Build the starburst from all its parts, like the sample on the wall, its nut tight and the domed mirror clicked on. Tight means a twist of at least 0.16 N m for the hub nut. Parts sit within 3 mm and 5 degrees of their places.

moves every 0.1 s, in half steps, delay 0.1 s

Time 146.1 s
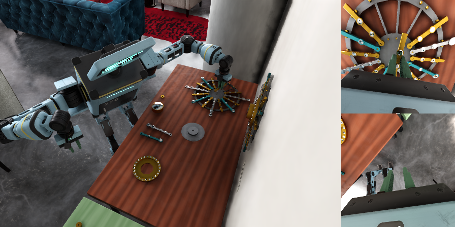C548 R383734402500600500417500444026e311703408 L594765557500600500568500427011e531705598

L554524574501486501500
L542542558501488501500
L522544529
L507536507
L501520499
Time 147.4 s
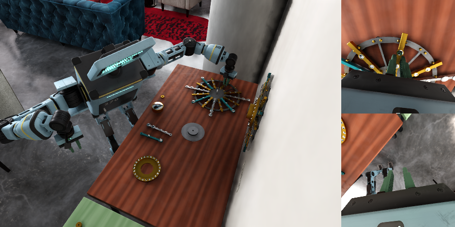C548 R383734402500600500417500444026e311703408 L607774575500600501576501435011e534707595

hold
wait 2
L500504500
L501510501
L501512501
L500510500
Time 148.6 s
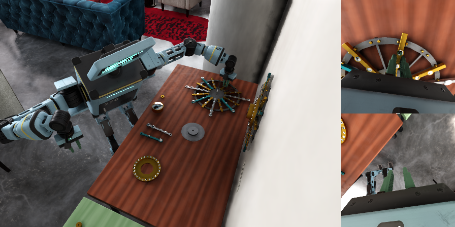C548 R383734402500600500417500444026e311703408 L607778575500600501576501435011e534708594

L500500500500500500500
hold
hold
hold
L500486500
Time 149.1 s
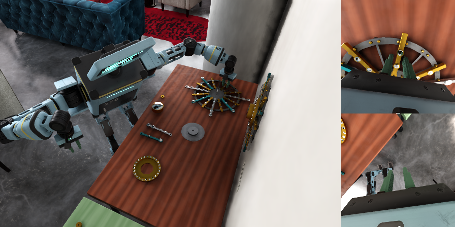C548 R383734402500600500417500444026e311703408 L607778575500600501576500435026e534708594

L499468499
L488446489500502500500
L474432476500508500500e484490520
L450448454500518500500
L431476436500524500500
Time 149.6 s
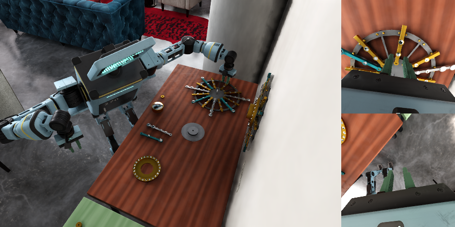C548 R383734402500600500417500444026e311703408 L602766571501600500573500432026e532706597

L422494428500526500500
L419498425500526500500
L418502424500528500500
L419502425500528503500
L419500425500528503500e504504496
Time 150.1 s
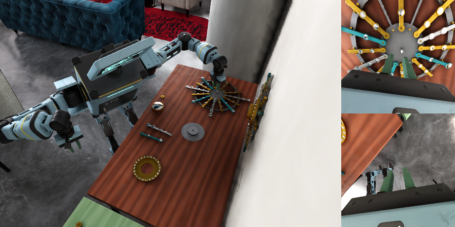C548 R383734402500600500417500444026e311703408 L581764550501600501554500416026e526702603

L421500424499528501500e508514494
L419500423499526501500
L421500424499526501500
L419502425500528500500
L421500427500528500500
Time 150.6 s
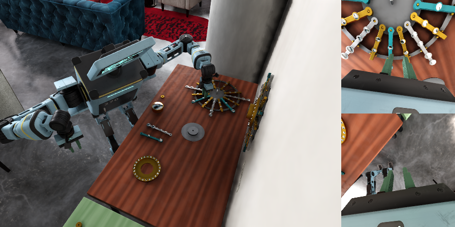C548 R383734402500600500417500444026e311703408 L559764529501600501530500405026e529704600

L421498427499526501500
L422500425499526501500
L422500425500528500500
L422500425500528500500
L421500424499526501500
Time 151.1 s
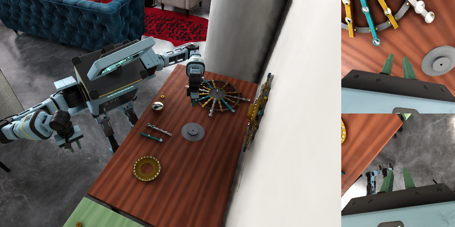C548 R383734402500600500417500444026e311703408 L538764509501600501504500400026e539711587

L421500427499526501500e537538401
L421498427500528500500e534534392
L422498425500528500500
L422500425500526500500
L421500424500526500500
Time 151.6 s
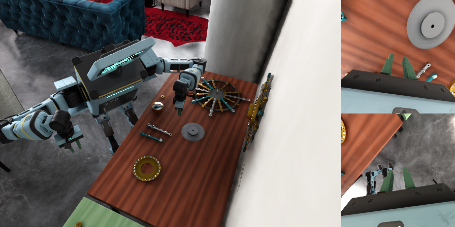C548 R383734402500600500417500444026e311703408 L516764488500600500479500402026e549721558

L419500425500526500500e495518370
L419500425499528501500e488494377
L428506431499526501500e482494393
L437514439500522500500e475508406
L460522463500514500500e482516448
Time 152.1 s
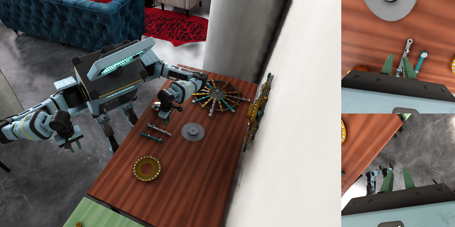C548 R383734402500600500417500444026e311703408 L495765468500600500455500410026e547725524

L484526485e492514485
L499518499
L500508500
hold
L500500500
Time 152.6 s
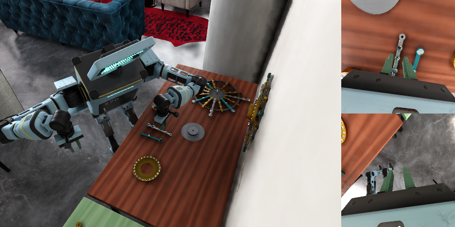C548 R383734402500600500417500444026e311703408 L491770464500600500452500412026e545728517

hold
hold
hold
L500510500
L499524499499498501500
L499538499
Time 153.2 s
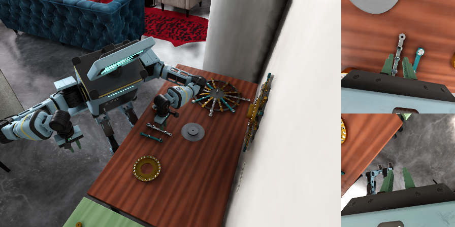C548 R383734402500600500417500444026e311703408 L491771464500600500452500412026e545728517

L500548500500498500500
L500542500
L499528499
L500514500
L500506500
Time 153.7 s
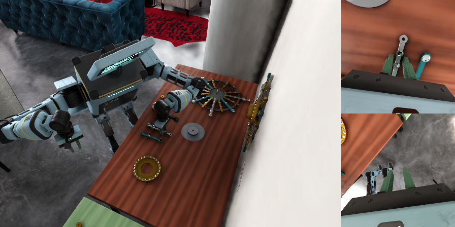C548 R383734402500600500417500444026e311703408 L491781464500600500453500412026e544734519

hold
hold
L500500500500500500474
hold
hold
hold
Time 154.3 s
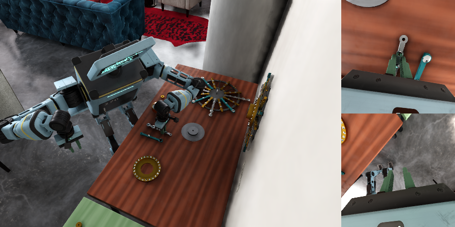C548 R383734402500600500417500444026e311703408 L491782464500600500453500412012e544734519

hold
hold
L500484500
L501466501
L506440505500502500500
L515424516500506500500
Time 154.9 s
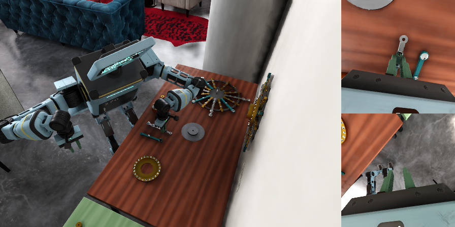C548 R383734402500600500417500444026e311703408 L491777464500600500453500412011e544732519

L536438541501514499500
L559462566501522499500e528464588
L572484578501526499500
L574496582500528500500
L574500582500528500500
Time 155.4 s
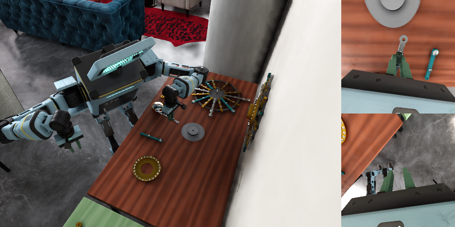C548 R383734402500600500417500444026e311703408 L505765479500600499438500422011e550723536

L574502582503528500500
L575500580503528500500
L575500580501528499500
L574500579501528499500
L574502579501530499500
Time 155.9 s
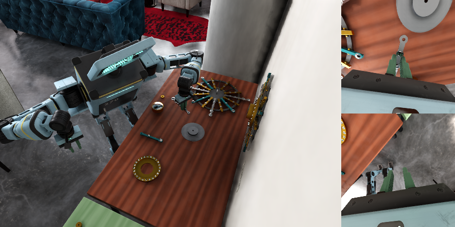C548 R383734402500600500417500444026e311703408 L525765502500600499419500441011e546716573

L575502580501530499500
L575500580501528499500
L575500580503528500500e449470567
L575500580501530501500e450480560
L575500580500530500500e455484546
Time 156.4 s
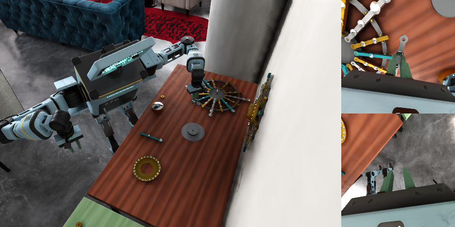C548 R383734402500600500417500444026e311703408 L546765524500600500406500465011e532706597

L574500579501528499500e462482536
L574500582501528499500e467488530
L575500580501530499500
L575502580501530499500
L574502579501528499500
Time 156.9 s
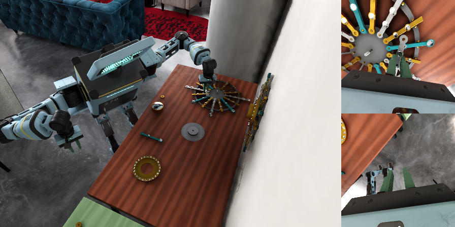C548 R383734402500600500417500444026e311703409 L567765547500600500400500492011e522702607

L575500580501528499500
L575500580501530499500e506508497
L577502579501530499500e508510494
L574504576501528499500e518510487
L564522567503524500500e522510482
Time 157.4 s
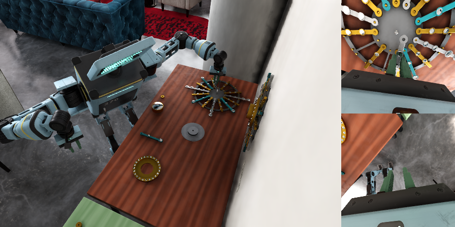C548 R383734402500600500417500444026e311703409 L587765570500600500402500519011e521702608

L552538553501520499500e521516484
L531542528500512500500e515512487
L510534507
L500520497
hold
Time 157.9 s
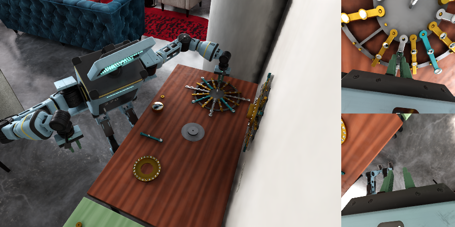C548 R383734402500600500417500444026e311703408 L596774580500600500405500530011e525705604

hold
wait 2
L501506499
L503512500
L501514501500500497500
L500512500
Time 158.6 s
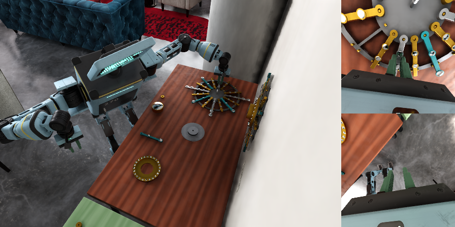C548 R383734402500600500417500444026e311703408 L596776580500600500405500530011e526705604

L500510500500500500500
L500512500
L500508500
L499504499500500500515
hold
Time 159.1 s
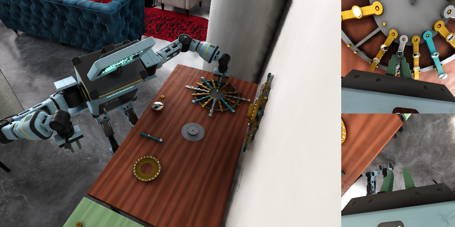C548 R383734402500600500417500444026e311703408 L596778580501600500405501530012e526706604

L500500500
hold
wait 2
L500486500
L499470499500498500500
L491446492500496500500
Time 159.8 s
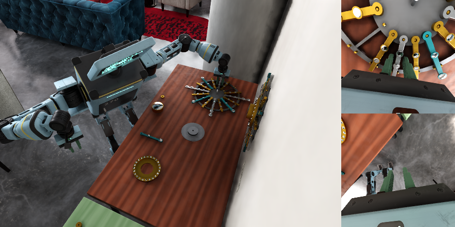C548 R383734402500600500417500444026e311703408 L596777580501600500405500530026e526705604

L481432480500494500500
L460448455500486500500
L441472432500478500500
L433490422500476500500e488498510
L433498419499476501500e496506504
